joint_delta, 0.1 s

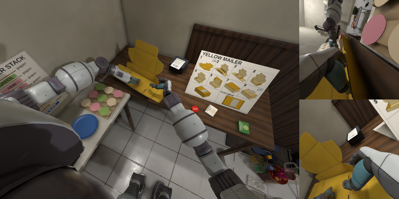R joints 28 12 -46 94 -3 -37 114, 672 176 853, 30 88 -37, 88 -40 -24, 56, tips 22 20 153, 30 97 155, 6 95 154. L joints 33 56 -38 83 115 -49 -129, 669 364 824, 63 -20 -75, 23 97 -6, 75, tips 21 -10 153, 30 -106 155, 6 -106 155. Torso joints 554. Base. Camera 112 22 1521, 51 18 -84, 34 -94 0

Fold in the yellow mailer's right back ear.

R492497486506445546474499t500500500i500499500m500501501 L501492498487503496498499t514499501i502500500m500500500 T499 B500500500
